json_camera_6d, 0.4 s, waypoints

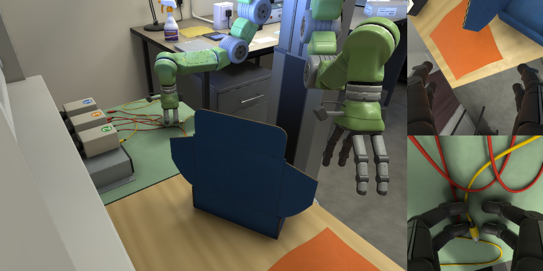R -129 -46 1193, 2 83 55, -13 -54 83, 17, tips 19 -16 130, 18 17 130, -18 17 131, -18 -17 130. L 300 76 593, -2 97 24, -2 -24 97, 126, tips 18 74 147, 18 -74 147, -18 -74 147, -18 74 147. Base. Camera 619, -2 -83 -55
{"right": {"position": [-0.129, -0.046, 1.193], "rotation": [-0.991, 0.090, -0.095, -0.129, -0.543, 0.830], "gripper": 0.017, "thumb": [0.019, -0.016, 0.130], "index": [0.018, 0.017, 0.130], "middle": [-0.018, 0.017, 0.131], "ring": [-0.018, -0.017, 0.130]}, "left": {"position": [0.300, 0.076, 0.593], "rotation": [-1.000, -0.016, -0.026, -0.022, -0.241, 0.970], "gripper": 0.126, "thumb": [0.018, 0.074, 0.147], "index": [0.018, -0.074, 0.147], "middle": [-0.018, -0.074, 0.147], "ring": [-0.018, 0.074, 0.147]}, "base": [0.000, 0.000, 0.000]}

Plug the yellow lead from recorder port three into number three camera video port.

{"right": {"position": [-0.127, -0.044, 1.195], "rotation": [-0.982, 0.124, -0.145, -0.189, -0.538, 0.822], "gripper": 0.009, "thumb": [0.019, -0.013, 0.131], "index": [0.018, 0.012, 0.130], "middle": [-0.018, 0.012, 0.131], "ring": [-0.018, -0.017, 0.131]}, "left": {"position": [0.300, 0.076, 0.593], "rotation": [-1.000, -0.016, -0.026, -0.022, -0.240, 0.970], "gripper": 0.126, "thumb": [0.018, 0.074, 0.147], "index": [0.018, -0.074, 0.147], "middle": [-0.018, -0.074, 0.147], "ring": [-0.018, 0.074, 0.147]}, "base": [0.000, 0.000, 0.000]}
